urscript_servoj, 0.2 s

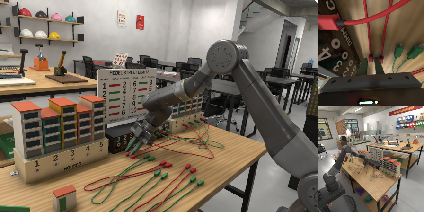R joints -5 53 64 39 50 -112, 715 109 20, 26 50 -83, -95 0 -30, 20. Torso joints 323. Base. Camera 49 663 466, 66 -71 -26, -71 -70 8
servoj([-0.0804, 0.9292, 1.1152, 0.6750, 0.8740, -1.9596])
rq_move(209)
set_torso([0.323])
set_base([0.000, 0.000, 0.0000])

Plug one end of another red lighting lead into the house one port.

servoj([-0.0795, 0.9300, 1.1129, 0.6740, 0.8763, -1.9586])
rq_move(255)
set_base([0.000, 0.000, -0.0001])
